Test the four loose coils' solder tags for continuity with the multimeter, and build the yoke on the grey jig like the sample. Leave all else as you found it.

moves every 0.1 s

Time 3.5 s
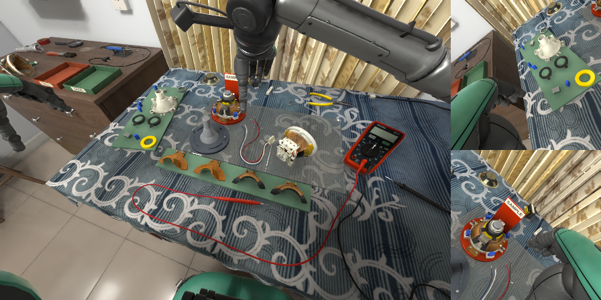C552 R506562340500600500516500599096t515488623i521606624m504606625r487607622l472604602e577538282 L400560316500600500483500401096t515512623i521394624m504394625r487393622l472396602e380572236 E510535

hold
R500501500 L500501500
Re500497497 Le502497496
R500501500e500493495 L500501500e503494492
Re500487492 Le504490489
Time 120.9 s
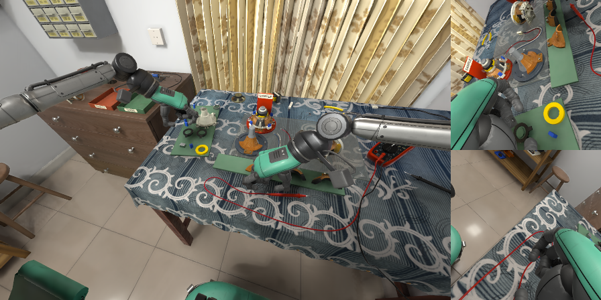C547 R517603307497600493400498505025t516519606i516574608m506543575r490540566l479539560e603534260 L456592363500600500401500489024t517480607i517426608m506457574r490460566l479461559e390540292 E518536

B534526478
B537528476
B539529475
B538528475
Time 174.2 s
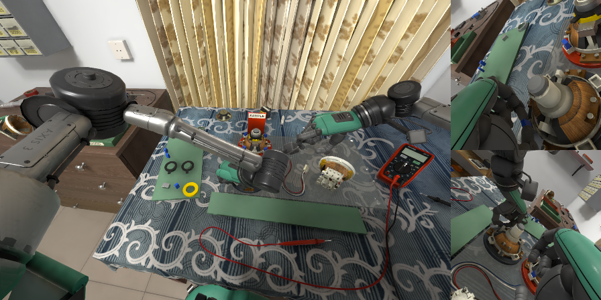C547 R549594333465594501406465502022t517521606i517573608m506544574r490540566l478539559e605549255 L498616322494600504564507424002t518465606i519443608m506455563r490457556l478459551e440539315 E518536

L499513499
R500500501
hold
L499507500
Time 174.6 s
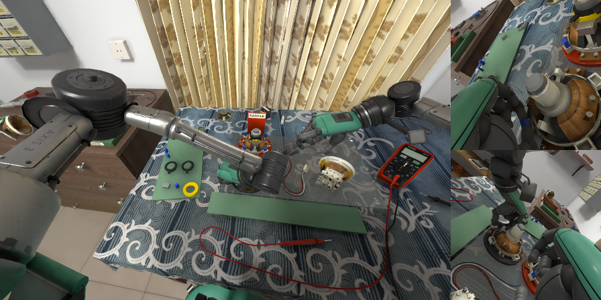C547 R549594333465594501406465502022t517521606i517573608m506544574r490540566l478539559e605549256 L498616322494600504564507424002t519465605i518442607m506455563r489457556l478459551e440540315 E518536

L499504500
L499502500
L499500499
L499499499
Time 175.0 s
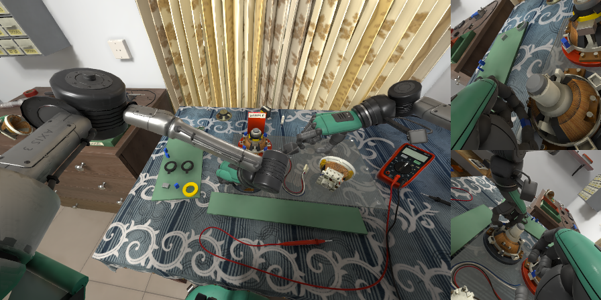C547 R549594333465594501406465502022t517521606i517573608m506544574r490540566l478539559e605549255 L497616321494600503564506424001t519465606i518443608m506455563r489457556l478459551e440540315 E518536

hold
Lt503474482
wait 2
Lt502482489i504518489
Lt500495498i501505498
Lt500501500i500499500
Lt500502500i500498500
Lt500502500i500497500
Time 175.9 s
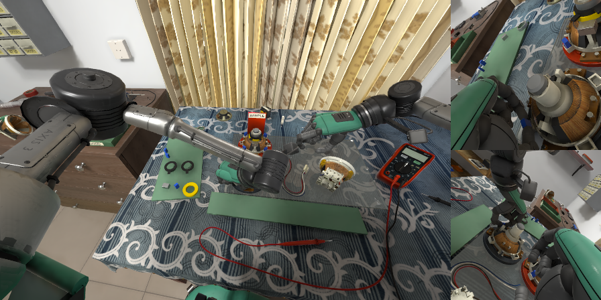C547 R549594333465594501406465502022t517521606i517573608m506544574r490540566l478539559e605549255 L497616321494600503564506424004t519467607i518441608m506455563r489457556l478459551e440539315 E518536

Lt500503500i500497500
Lt500506501i499494500m500501503r500501502l500501502
L500500500t499506501i499496499m500501506r501503503l500501504
Lt499501500r500502506l500501503
Lt499498499m500500506r500501504l501501505
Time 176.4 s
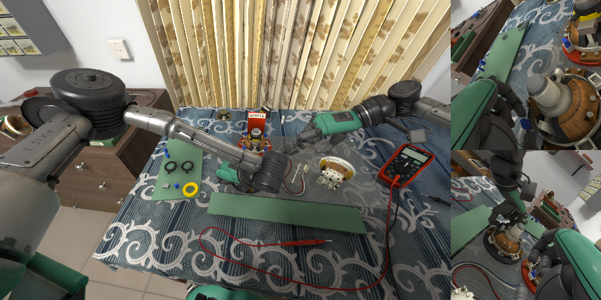C547 R549594333465594501406465502022t517521606i517573608m506544574r490540566l478539559e605549255 L497616321494600503564506424012t518473607i518436608m506456568r490460560l478460554e440540315 E518536

L500498500m500500506r500500503l501501504
L500492500r500500502l501501504e500494500
L500485500r500500502e500488500
L500481500m500500501r500500502e500480500
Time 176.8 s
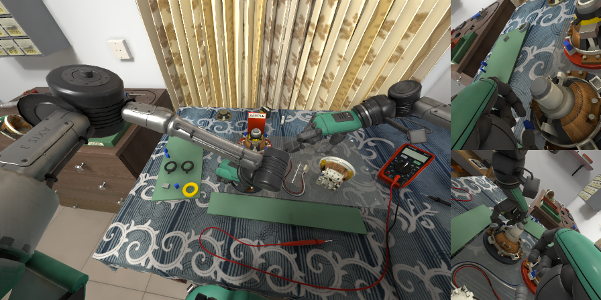C547 R549594333465594501406465502022t517521606i517573608m506544574r490540566l478539559e605549255 L497613321494600503564506424009t518470606i518436607m506456573r490460564l479461559e440537315 E518536

L500482500r500500502e501479500
L500489500r500500502e501485500
hold
L500499500
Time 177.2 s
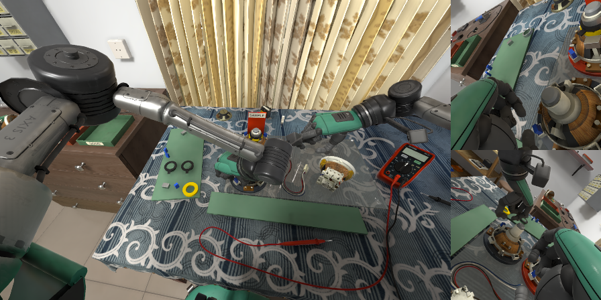C547 R549594333465594501406465502022t517521606i517573608m506544574r490540566l478539559e605549255 L497608321494600503564506424009t517470606i518436607m506456574r490460566l479461560e440531315 E518536

hold
Lt500502500i500499500
L494500503500503500500
L486500508500506500500t500501500
L472500516500510500500
